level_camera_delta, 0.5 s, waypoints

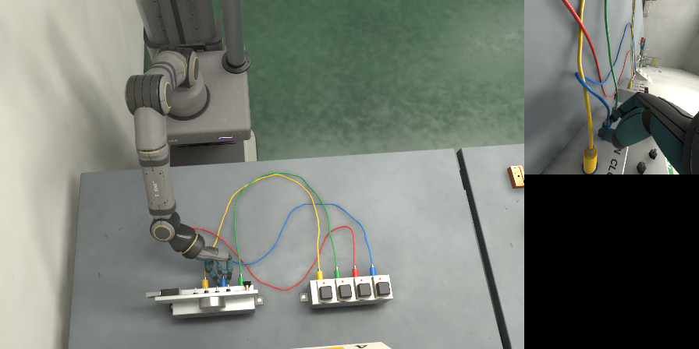R -98 1235 204, 16 64 -76, 98 1 22, 2, tips 16 29 103, 14 49 105, 6 38 52. Base. Camera 1282, 0 93 37, 100 0 0

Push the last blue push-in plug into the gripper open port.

R500499500500500500498t500499500i501500500m500500499 B500500500
